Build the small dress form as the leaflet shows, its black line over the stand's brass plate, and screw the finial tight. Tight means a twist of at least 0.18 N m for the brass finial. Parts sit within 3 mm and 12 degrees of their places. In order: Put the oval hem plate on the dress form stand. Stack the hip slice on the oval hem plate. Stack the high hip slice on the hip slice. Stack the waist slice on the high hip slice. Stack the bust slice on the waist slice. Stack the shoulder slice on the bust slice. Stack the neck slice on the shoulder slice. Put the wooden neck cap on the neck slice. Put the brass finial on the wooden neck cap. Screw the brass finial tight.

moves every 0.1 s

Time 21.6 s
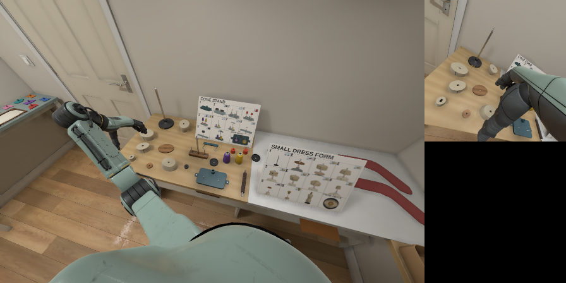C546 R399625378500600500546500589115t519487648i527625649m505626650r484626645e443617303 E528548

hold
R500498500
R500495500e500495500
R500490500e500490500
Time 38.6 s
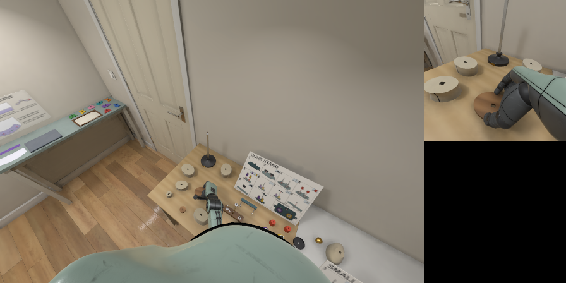C546 R484737360455588516534500594036t520518649i520593650m508552587r487549577e508663239 E528548

R500500500m500500496r500500497
R500497500m500500496r500500497
R500494500m500500496r500500497
R500490500m500500496r500500497
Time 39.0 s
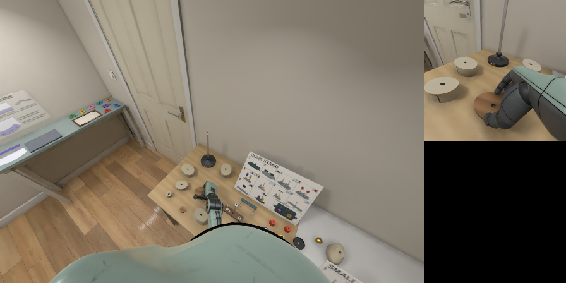C546 R484736360455588516534500594035t520518648i520593650m508552582r487549573e508663238 E528548

R500487500m500500496r500501497
R500484500
R500483500m500501497r500501497
R500489500
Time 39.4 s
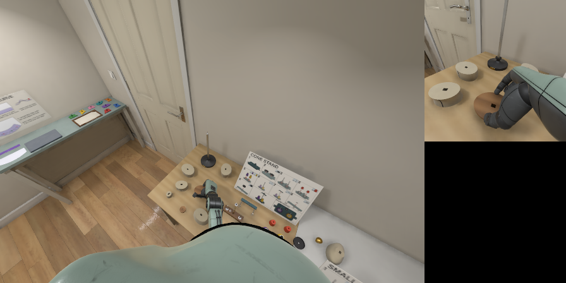C546 R485729360455588516534500594036t520518648i520593650m508552578r487550570e508663237 E528548

R500496500
Rm500501499r500501498
hold
R500497501
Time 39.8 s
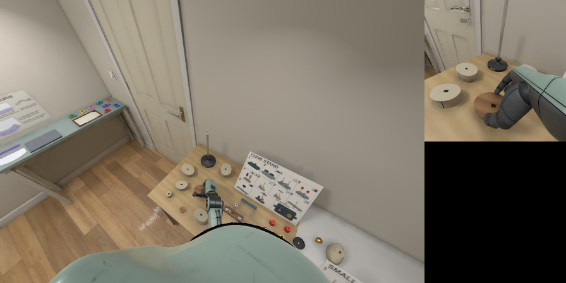C546 R485728360455588516534500594036t520518648i520593650m508554576r487551567e508663236 E528548

R500482504
R501466508500501500500
R503458515499502500500
R504457523499503500500
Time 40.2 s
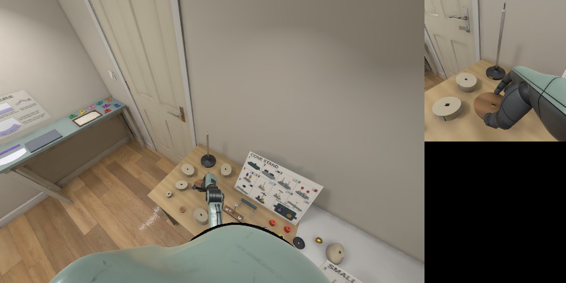C546 R485714365455588517536500593036t520518648i520593650m508554576r487551567e508663238 E528548

R506457529500504500500
R506458533500504500500
R506459534500504500500
R506460533500503500500
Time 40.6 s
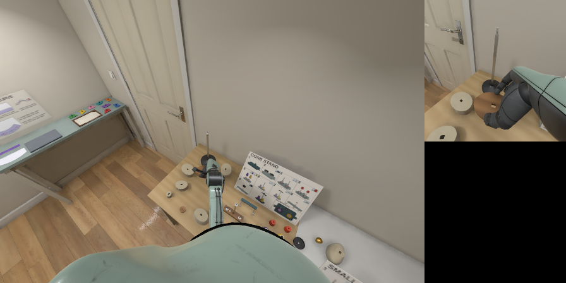C546 R488695379456588520542500591036t520518648i520593650m508554576r487551567e508663252 E528548

R506459531500503501500
R506457530500503501500
R506456529501503500500
R507456528501502500500
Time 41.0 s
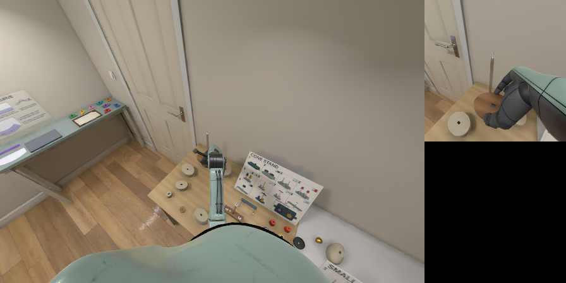C546 R490676392456587522545500589036t520518648i520593650m508554576r487551567e507661269 E528548

R507456529501502500500
R507458531
R506461535500502500500
R504465539500503500500
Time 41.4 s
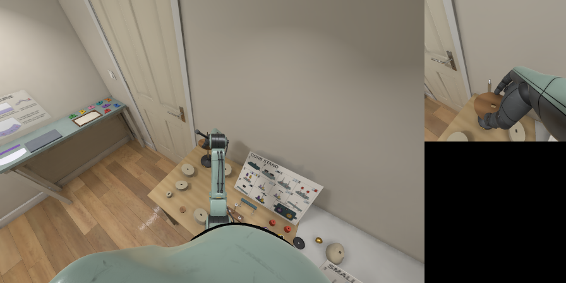C546 R493658407457587524548500588036t520518648i520593650m508554576r487551567e508655288 E528548

R503470542501503500500
R502476541501504500500
R501488536501504500500
R500500528
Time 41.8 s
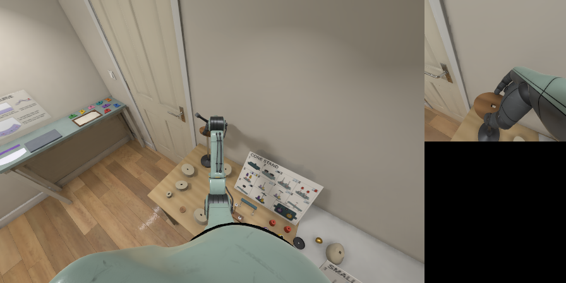C546 R494651424458587526552500585036t520518648i520593650m508554576r487551567e507645305 E528548

R500504515501502500500
R500502505
hold
hold
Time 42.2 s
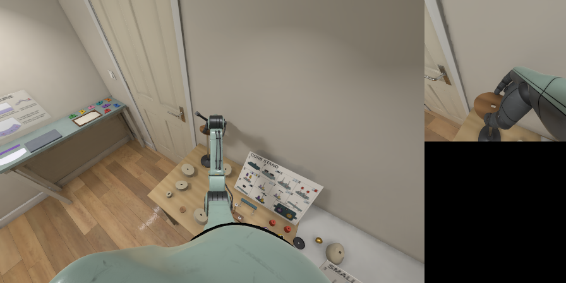C546 R494651427458587527553499585036t520518648i520593650m508554576r487551567e507644307 E528548

R500500499
hold
R500502500
R499504499
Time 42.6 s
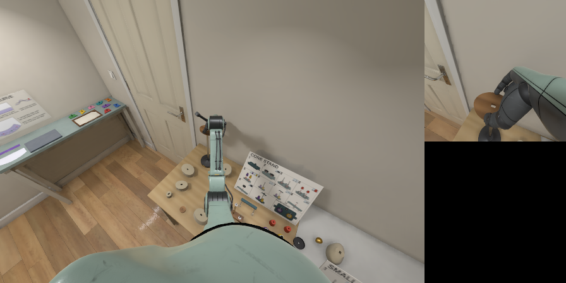C546 R494652427458587528553499585036t520518648i520593650m508554576r487551567e507644307 E528548

R499505499499500500500
R500504500
R501503500
R501504500
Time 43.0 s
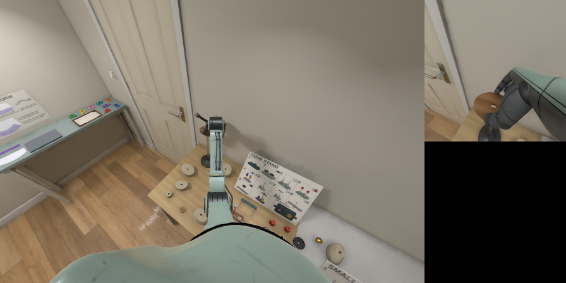C546 R494654426458587527553500585036t520518648i520593650m508554576r487551567e507644306 E528548

R500504500
R500504500
R500503500
hold
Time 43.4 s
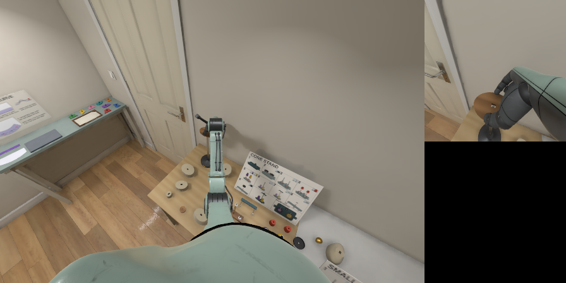C546 R494656427458587527553500585036t520518648i520593650m508554576r487551567e507645306 E528548

hold
hold
R500505499
R500510499
R500510499
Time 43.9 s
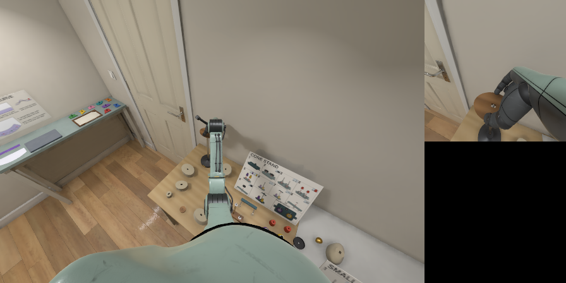C546 R494658426458587527553500585036t520518648i520593650m508554576r487551567e507645305 E528548

R500506500
R500505500
R500504500
hold
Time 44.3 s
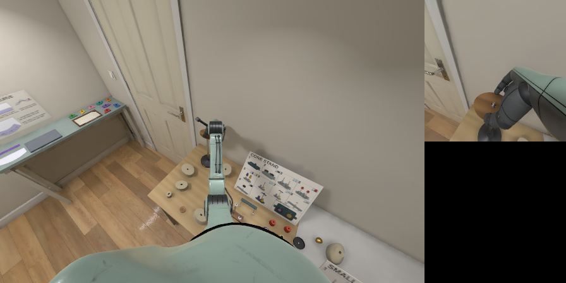C546 R494660426458587527553500585036t520518648i520593650m508554576r487551567e507646304 E528548

hold
hold
R500513500
R500528500
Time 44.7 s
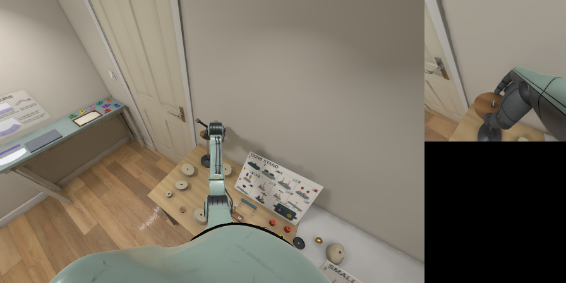C546 R494664426458587527553500585036t520518648i520593650m508554576r487551567e507646303 E528548

R500538500
R500541500501500500500
R500544499
R500544499
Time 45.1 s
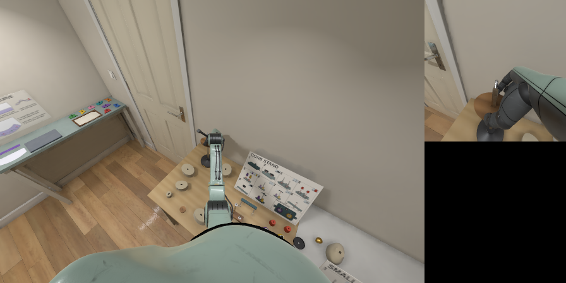C546 R494683427458587527553500585036t519518648i520593650m508554576r487551567e507649299 E528548

R500546499
R500546500
R501545500
R501545500
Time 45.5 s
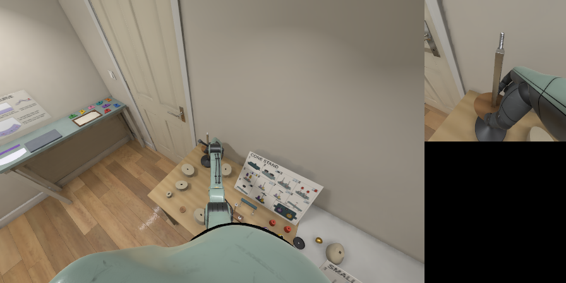C546 R494703426458587527553500585036t519518648i520593650m508554576r487551567e507650297 E528548

R500543500
R500539500
R500534499
R500527499
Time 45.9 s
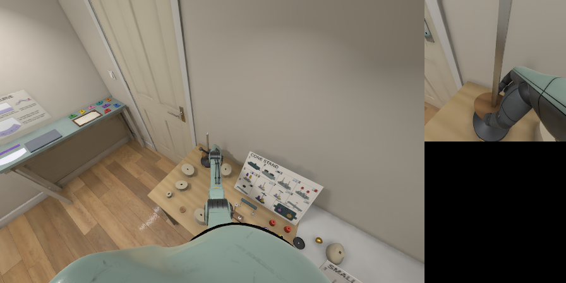C546 R494720426458587527553500585036t519518648i520593650m508554576r487551567e507648300 E528548

R500519500
R500513500r500501500
R500507500t501509499i501492499m500499503r500500503
Rt500501500i501500500m500500507r500497507
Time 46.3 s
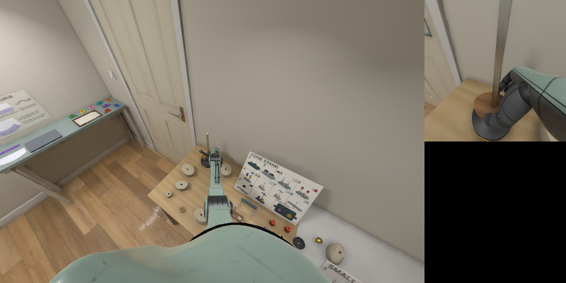C546 R494725426458587527553499585036t520518648i520593650m508553578r487551569e507647303 E528548

Rt500496500i500505500m500499512r500496509
Ri500506500m500499509r500497508
Rt499495500m500500506r500500506
Rt500496500m500500503
